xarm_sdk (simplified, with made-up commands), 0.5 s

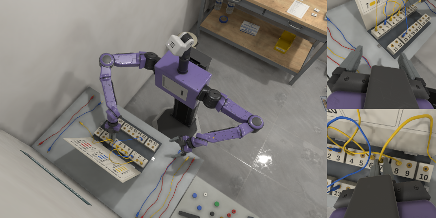R 605 -166 959, 49 22 -85, 40 -92 0, 11. L 445 215 1055, 53 -59 -61, -75 -66 -1, 94. Base. Camera 829 405 2477, -36 -25 -90, -59 81 1
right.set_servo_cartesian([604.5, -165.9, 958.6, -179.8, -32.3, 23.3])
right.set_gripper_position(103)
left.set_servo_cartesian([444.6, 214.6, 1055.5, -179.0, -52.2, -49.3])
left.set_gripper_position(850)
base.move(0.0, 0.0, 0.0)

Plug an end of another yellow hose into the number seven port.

right.set_servo_cartesian([608.2, -164.5, 941.9, -180.2, -32.8, 23.6])
right.set_gripper_position(5)
left.set_servo_cartesian([444.5, 214.8, 1055.3, -179.1, -52.2, -49.3])
